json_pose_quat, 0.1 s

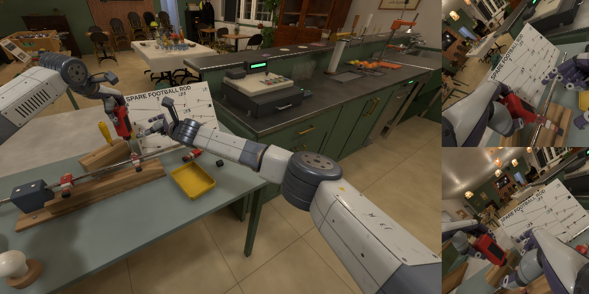R 682 284 248, 5 94 -34, 100 -5 0, 58, tips 15 -3 124, 15 97 125, 7 44 74, -10 41 66, -22 39 60. L 704 381 271, 0 -2 -100, -100 5 0, 35, tips 15 -22 124, 21 -72 126, 4 -73 125, -13 -64 121, -27 -67 109. Base. Head 2 38. Camera 134 2 596, 79 3 -62, 4 -100 0
{"right": {"position": [0.682, 0.284, 0.248], "rotation": [0.396, -0.595, -0.563, -0.415], "gripper": 0.058, "thumb": [0.015, -0.003, 0.124], "index": [0.015, 0.097, 0.125], "middle": [0.007, 0.044, 0.074], "ring": [-0.010, 0.041, 0.066], "little": [-0.022, 0.039, 0.060]}, "left": {"position": [0.704, 0.381, 0.271], "rotation": [0.005, 0.690, -0.724, 0.008], "gripper": 0.035, "thumb": [0.015, -0.022, 0.124], "index": [0.021, -0.072, 0.126], "middle": [0.004, -0.073, 0.125], "ring": [-0.013, -0.064, 0.121], "little": [-0.027, -0.067, 0.109]}, "base": [0.000, 0.000, 0.000], "head": [0.035, 0.665]}

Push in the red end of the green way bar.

{"right": {"position": [0.684, 0.285, 0.247], "thumb": [0.016, -0.003, 0.124], "little": [-0.021, 0.039, 0.060]}, "left": {"position": [0.703, 0.382, 0.262], "rotation": [0.009, 0.691, -0.723, 0.003], "gripper": 0.021, "thumb": [0.019, -0.061, 0.108], "index": [0.020, -0.046, 0.118], "middle": [0.004, -0.058, 0.120], "ring": [-0.013, -0.063, 0.121], "little": [-0.027, -0.068, 0.109]}}
